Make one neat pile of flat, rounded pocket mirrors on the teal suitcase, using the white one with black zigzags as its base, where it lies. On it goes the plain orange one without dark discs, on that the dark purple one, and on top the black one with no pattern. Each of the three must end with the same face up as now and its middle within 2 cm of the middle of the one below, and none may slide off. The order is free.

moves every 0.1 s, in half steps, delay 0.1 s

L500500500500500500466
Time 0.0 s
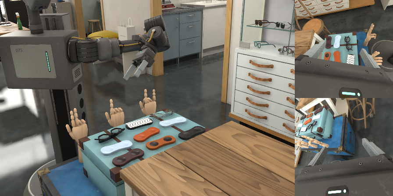C523 R330622506569562463438525426110e230600557 L480597536446562443456537582110e515580634

L503504497503498500500
L509514492504496499500
L519530483511492498500
L531548472519488497500
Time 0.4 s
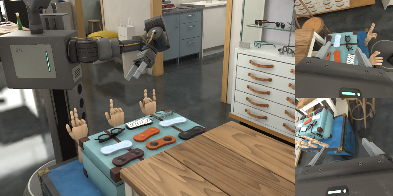C523 R330622506569562463438525426110e230600557 L481598535447563444455535582076e515580633

L540564461527482497500
L545576457530478495500
L545584457533478495500
L542586460533478495500e517488429
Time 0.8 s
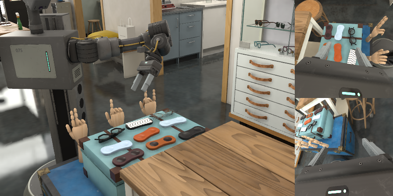C523 R330622506569562463438525426110e230600557 L489611528454573450446522581076e518576625

L536588462530478495500e513498427
L530592465532476493500
L522590470530478495500
L516580475527480494500
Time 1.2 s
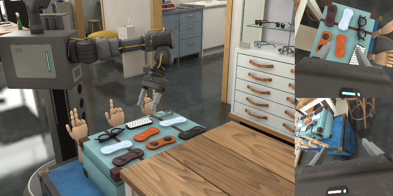C523 R330622506569562463438525426110e230600557 L495626521462583459437509577076e520574612

L508564482520486495500
L505544488
L503522495504496499500
L501508499
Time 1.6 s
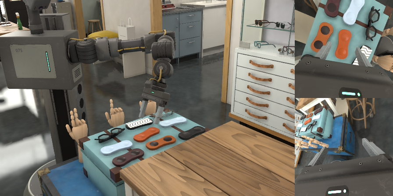C523 R330622506569562463438525426110e230600557 L497639517467589468430500571076e521575602

hold
hold
hold
L496510498
L495522497
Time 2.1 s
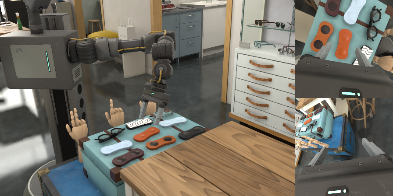C523 R330622506569562463438525426110e230600557 L497640517468589468429500571076e521575601

L490542495
L488552492499498499500
L488552492
L490542495
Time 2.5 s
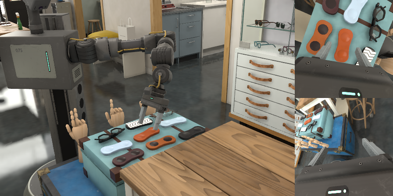C523 R330622506569562463438525426110e230600557 L496646516468589468429500570076e521575600

L495530497
L497520497
hold
L499502499
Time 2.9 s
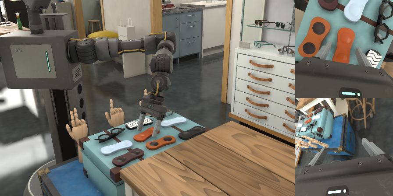C523 R330622506569562463438525426110e230600557 L494653515469589467429500570076e521576598

hold
L499500501500500500460
L499500501500500500460
L500500500500500500460
L500498500500500500471
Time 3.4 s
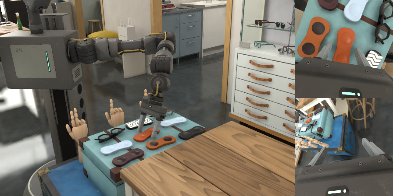C523 R330622506569562463438525426110e230600557 L494653515469589467429501570063e521576598

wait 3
L500500500
hold
hold
L500488500
L499474501e501502507
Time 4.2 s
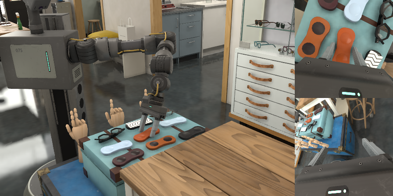C523 R330622506569562463438525426110e230600557 L494653515469589467429501570055e521576598

L497450508500504500500e501502513
L492436524500510500500
L483438550500518500500
L473456581501526501500
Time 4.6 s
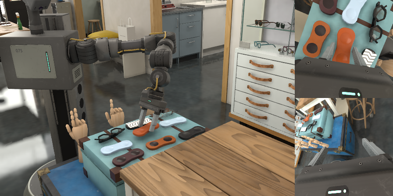C523 R330622506569562463438525426110e230600557 L494645517468589468430501572055e521576600

L468482596501532501500
L469504597501532501500e492492566
L474526579500528500500
L481536554500520500500
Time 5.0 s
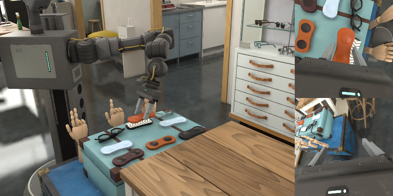C523 R330622506569562463438525426110e230600557 L488641533463589474444501583055e520573612

L490536531500514500500
L495526515
L498514507
hold
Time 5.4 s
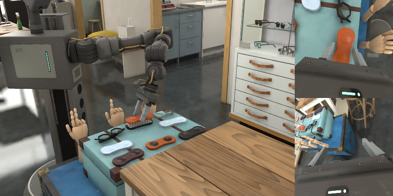C523 R330622506569562463438525426110e230600557 L486646540460589478453501588055e519573616

L500500500
hold
hold
L500504500
L500510500
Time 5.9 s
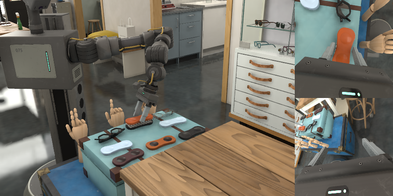C523 R330622506569562463438525426110e230600557 L486647541460589478453501588055e519573616

L500514500
L500514500
L500510500
L500506500500500500521
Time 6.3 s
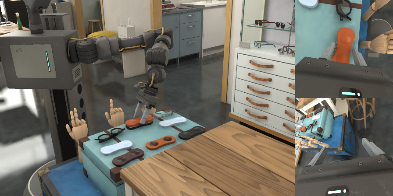C523 R330622506569562463438525426110e230600557 L486650540460589478453501588055e520573616

hold
hold
hold
hold
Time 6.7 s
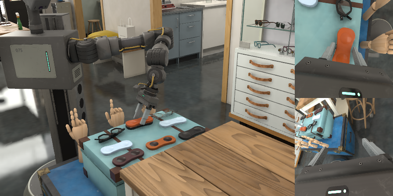C523 R330622506569562463438525426110e230600557 L486650540460589478453500588059e520574616

hold
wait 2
L500488500
L499472496
L497456476500498500500
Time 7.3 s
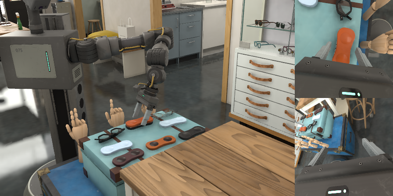C523 R330622506569562463438525426110e230600557 L486650540460589478453500588076e520573616

L493448450500496500500
L491458414501492501500e512512423
L491476390501490501500e510520397
L487492375500490503500e505524383
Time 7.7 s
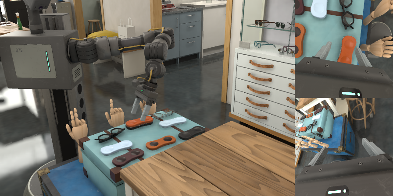C523 R330622506569562463438525426110e230600557 L485641532461589477451500587076e521573609

L488498372500490500500e500522380
L486500373499488499500
L488500372499488499500
L489502373499488501500
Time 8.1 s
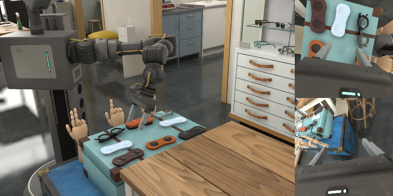C523 R330622506569562463438525426110e230601557 L483640509461589475445499584076e521578586

L489504376499488501500e471520389
L489510389499490499500e467512403
L491512406499492499500
L495516435499494499500
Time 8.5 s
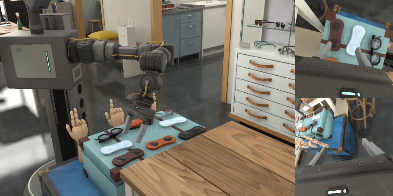C523 R330622506569562463438525426110e230600557 L480641486462588472439499579076e515582565

L498514459
L501510480499496499500
L502502493
hold
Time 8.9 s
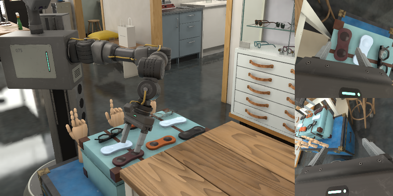C523 R330622506569562463438525426110e230600557 L480644476463588471437499578076e512583557

hold
hold
L499508499
L496516498
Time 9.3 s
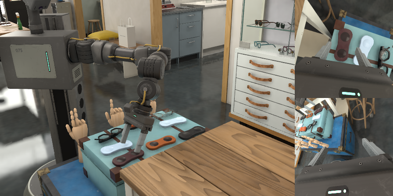C523 R330622506569562463438525426110e230600557 L480644476464588471436500577076e512583557

L493528495
L491536492
L491536492
L493530495
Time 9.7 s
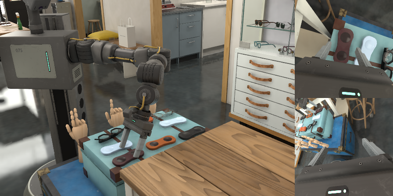C523 R330622506569562463438525426110e230600557 L478649475464589471436500577076e511585556

L496520498
L497512497
hold
hold
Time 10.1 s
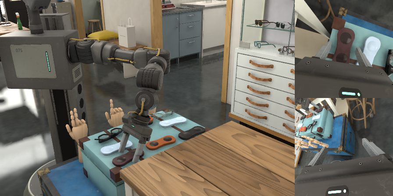C523 R330622506569562463438525426110e230600557 L477653474464588471436500577076e511586555

hold
L499500501500502500460
L500500500500502500460
L500500500500500500460
L500500500500500500472
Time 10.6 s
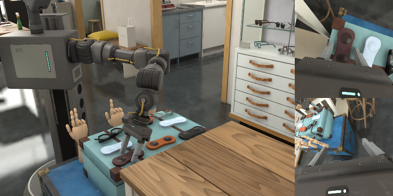C523 R330622506569562463438525426110e230600557 L477653474464588471437500578062e511587555

hold
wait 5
L500488500
L500472503
L501446513
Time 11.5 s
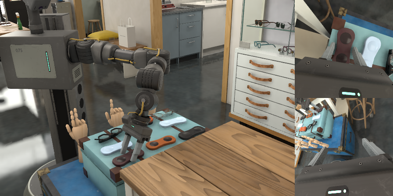C523 R330622506569562463438525426110e230600557 L477653474464589471437500578055e511586555

L504430531499502499500
L509436564500506500500
L510454595500510500500
L513480617501512501500
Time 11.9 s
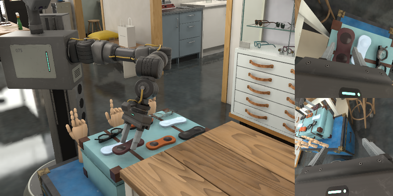C523 R330622506569562463438525426110e230600557 L478642479464589471438501578055e513583560

L514492624501512501500
L515500626501512501500
L514500624501510501500
L514502627501510501500e513478620
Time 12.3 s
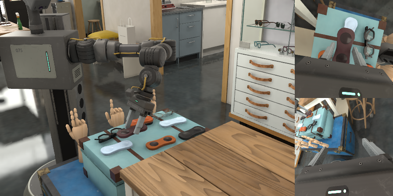C523 R330622506569562463438525426110e230600557 L481639502462589473444501583055e520579580

L514502627501512501500e507482619
L514504621500512500500
L512508613500510500500
L512516594501508501500
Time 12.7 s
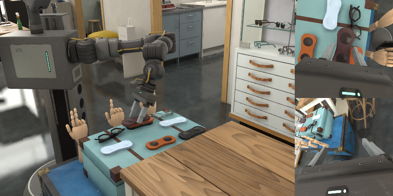C523 R330622506569562463438525426110e230600557 L484639525460589476450501586055e521575602

L509524573501508501500
L505526544
L503522524
L501512510
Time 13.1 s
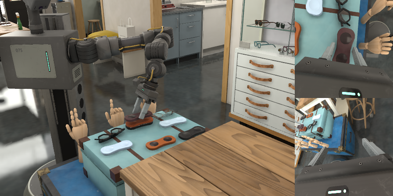C523 R330622506569562463438525426110e230600557 L485643539459588478454500589055e520572616

hold
hold
hold
L501504499
L501510499
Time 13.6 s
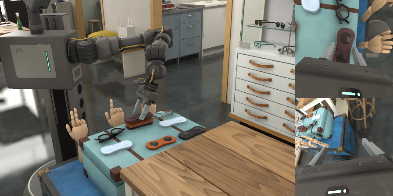C523 R330622506569562463438525426110e230600557 L485645541459588479454500589055e519572617

L501514499
L500512500
L500508500
L500506500500500500521
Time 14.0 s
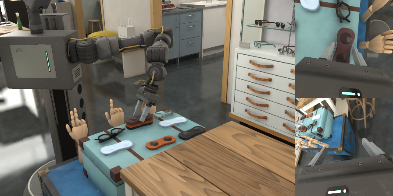C523 R330622506569562463438525426110e230600557 L486647541459588479454500589055e519573616

hold
hold
hold
hold
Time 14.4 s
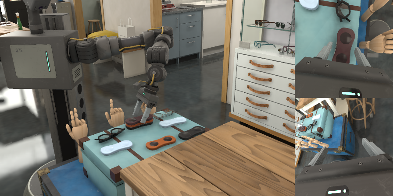C523 R330622506569562463438525426110e230600557 L486648541459588479454500589076e519573616

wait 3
L500488500e500506503
L501476499
L513460494503498495500
L528452486508498488500e503476473
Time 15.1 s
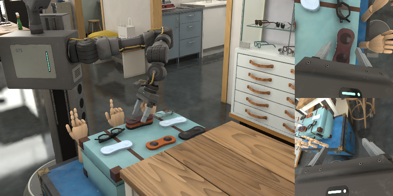C523 R330622506569562463438525426110e230601557 L486646540459588478454500589076e519573616

L548460476514496477500e505464445
L566476468519496470500e503454422
L574490463522496467500e502462409
L577498463522496467500e501476411
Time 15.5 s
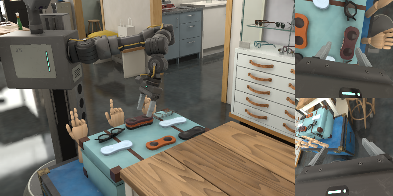C523 R330622506569562463438525426110e230600557 L494638537471594484452499588076e520567608

L571502466519496470500e499488418
L563502471516496473500e495484432
L555502475513496475500e489472437
L554502476513496475500e485462438
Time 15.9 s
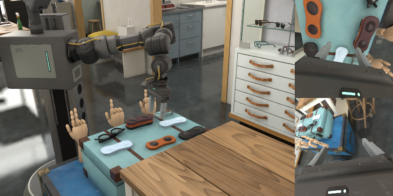C523 R330622506569562463438525426110e230600557 L507638530489599496449498586076e520563593

L555500475514496477500e482464435
L555500475514498477500e480464432
L558500475516498475500e473458428
L560500474514496474500e463446423
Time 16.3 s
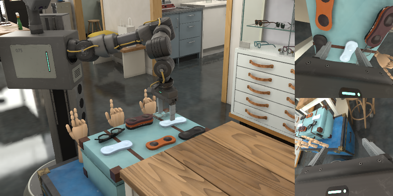C523 R330622506569562463438525426110e230600557 L518638526504600505447498585076e517557581

L563502471516496473500e451442409
L570506467517496468500e437444393
L571512466519496467500e429460381
L568520469519496467500e433490386
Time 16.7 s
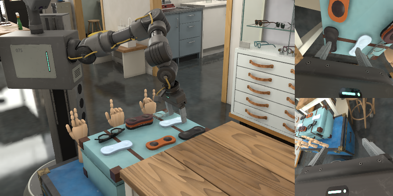C523 R330622506569562463438525426110e230600557 L530639520521596516444498583076e508547564

L555524475516498473500
L539522484510498481500
L523514493506498489500
hold
